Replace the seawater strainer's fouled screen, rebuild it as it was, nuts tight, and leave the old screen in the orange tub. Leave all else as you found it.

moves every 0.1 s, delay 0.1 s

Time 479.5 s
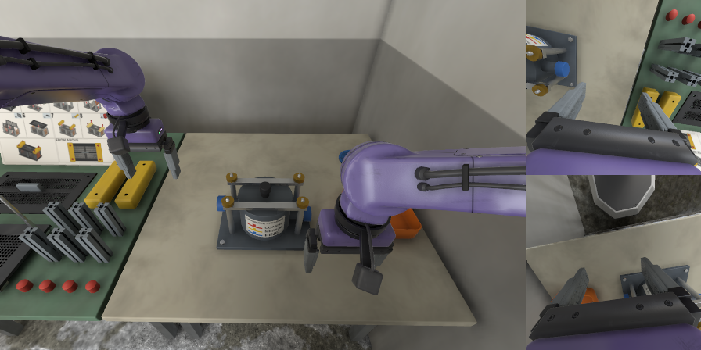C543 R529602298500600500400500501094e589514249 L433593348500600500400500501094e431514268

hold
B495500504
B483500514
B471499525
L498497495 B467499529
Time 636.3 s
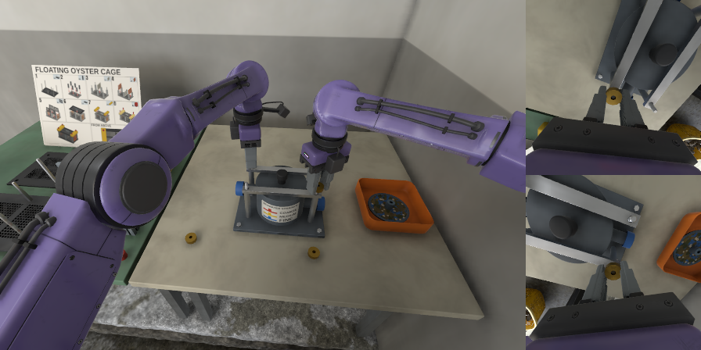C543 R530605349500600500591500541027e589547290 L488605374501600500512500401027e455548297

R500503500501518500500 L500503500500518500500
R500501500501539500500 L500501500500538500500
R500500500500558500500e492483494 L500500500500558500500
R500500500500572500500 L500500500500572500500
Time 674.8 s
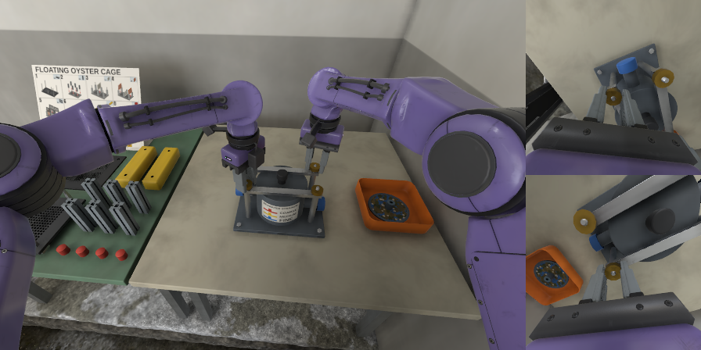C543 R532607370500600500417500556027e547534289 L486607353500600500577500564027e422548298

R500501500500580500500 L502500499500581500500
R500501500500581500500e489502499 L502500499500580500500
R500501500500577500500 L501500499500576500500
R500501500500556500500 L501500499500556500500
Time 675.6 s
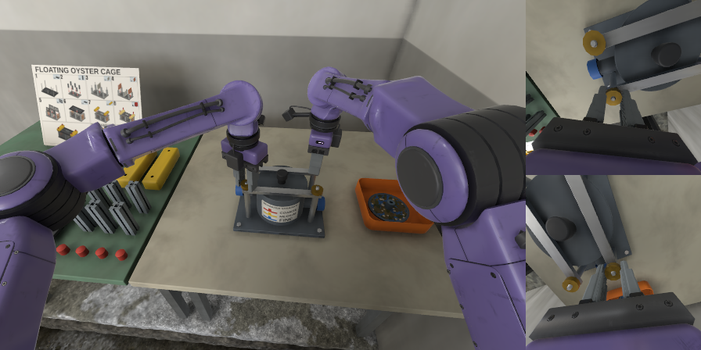C543 R532606370500600500529500596027e542535288 L486607353500600500584500445027e420558302

hold
R500501500500492500513 L501500499500492500513e500500500
R500501500500481500500 L501500499500482500500
R500501500500460500500 L500500499500461500500
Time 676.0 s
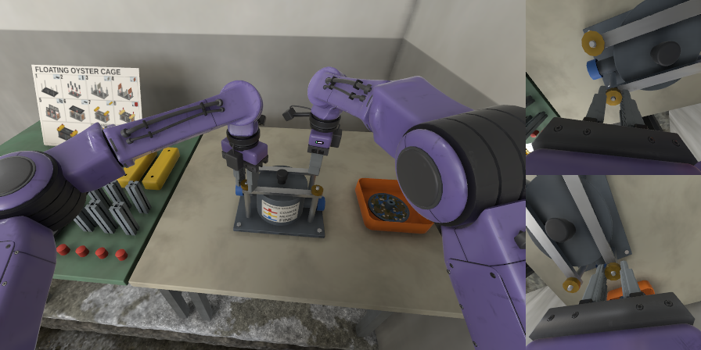C543 R532607370500600500526500597040e542535288 L486606353500600500585500447040e420558302

R500500500500442500500 L500500500500442500500e502484495
R500499500500428500500 L500500500500428500500
R500499500500422500500 L500500500500422500500
R500499500500420500500e522500504 L500500500500420500500e507476492
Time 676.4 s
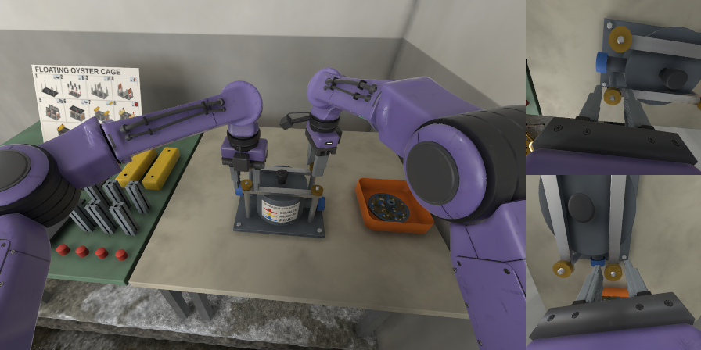C543 R532607370500600500465500594040e546534289 L486607353500600500600500506040e421552300

R500499500500419500500 L499499500500419500500
R500499500500419500500 L499500500500419500500
R500499500500419500500 L499500500500419500500e510477490
R500500500500420500500 L500500500500419500500
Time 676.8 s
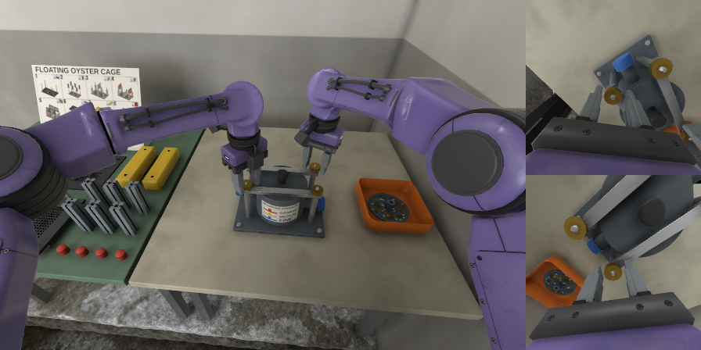C543 R532607370500600500405500531040e553535290 L486607353500600500558500582040e424544297

R500500500500420500500 L500499500500420499500
R500500500500420500500 L500500500500420500500e515479489
R500499500500419500500 L500499500500420500500
R500500500500419500500 L499500500500419500500
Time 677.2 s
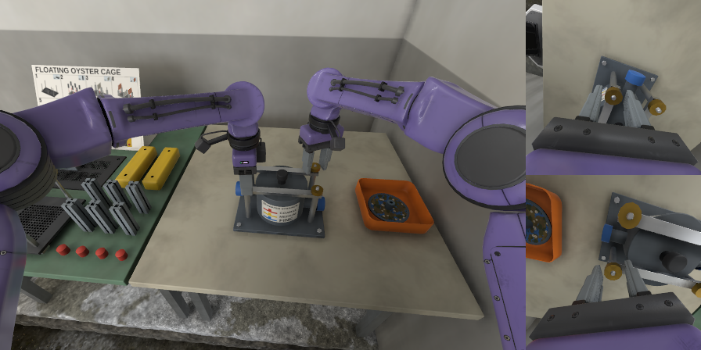C543 R532607370500600500416500446040e559537292 L486607353500600500473500596040e429537293

R500500500500419500500 L499500500500419500500
R500500500500420500500 L499500500500419500500e521483487
R500499500500420500500 L500500500500420500500
R500499500500420500500e519515506 L500499500500420500500
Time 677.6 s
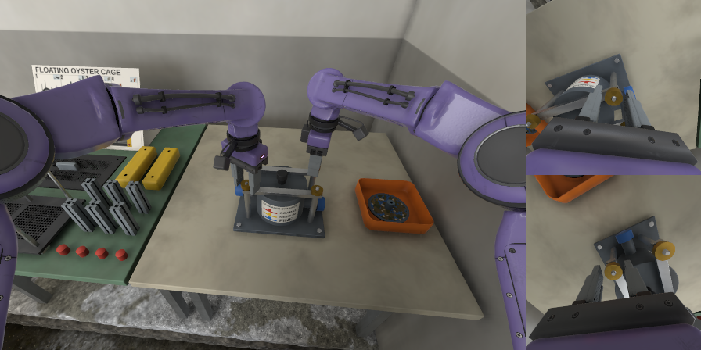C543 R532607370500600500490500401040e564540294 L486607353500600500408500539040e436531289

R500500500500419500500 L500500500500420500500
R500500500500419500500 L500499500500419500500
R501500500500419500500 L500500500500419500500
R500500500500420500500 L499499500500419500500e525492487
